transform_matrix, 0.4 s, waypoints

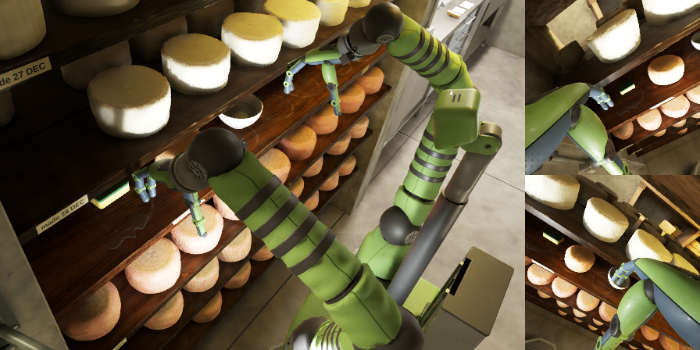R 353 -77 1528, 0 0 -100, 100 0 0, 118, tips 15 -28 141, 23 110 144, 6 110 144. L 371 367 1483, 1 -2 -100, -100 0 -1, 118, tips 15 27 141, 23 -110 144, 6 -110 144. Camera -35 741 2121, 37 -61 -69, -80 -60 10
right matrix: 0.000 1.000 -0.001 0.353 1.000 0.000 -0.001 -0.077 -0.001 -0.001 -1.000 1.528; gripper: 0.118; thumb: 0.015 -0.028 0.141; index: 0.023 0.110 0.144; middle: 0.006 0.110 0.144
left matrix: 0.004 -1.000 0.010 0.371 -1.000 -0.004 -0.024 0.367 0.024 -0.010 -1.000 1.483; gripper: 0.118; thumb: 0.015 0.027 0.141; index: 0.023 -0.110 0.144; middle: 0.006 -0.110 0.144

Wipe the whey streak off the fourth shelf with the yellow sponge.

right matrix: 0.001 1.000 -0.001 0.352 1.000 -0.001 -0.001 -0.076 -0.001 -0.001 -1.000 1.528
left matrix: 0.048 -0.964 0.260 0.399 -0.903 -0.153 -0.401 0.376 0.427 -0.216 -0.878 1.426
